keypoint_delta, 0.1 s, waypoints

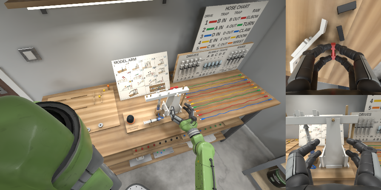R 216 629 445, -28 0 96, 96 0 28, 69, tips 19 -42 146, 18 43 147, -18 43 147, -18 -44 147. L -492 742 330, 0 100 0, 54 0 -84, 6, tips 18 10 145, 18 -12 146, -18 -10 146, -18 12 145. Base. Head 29 49. Camera 775, 0 75 66, 100 0 0

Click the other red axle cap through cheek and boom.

R498500504505500503497499499t500500500i500500500m500501500r500500500 L500467504495500506502500496t500474484i500537476m500539473r500462475 B500500500 E501500
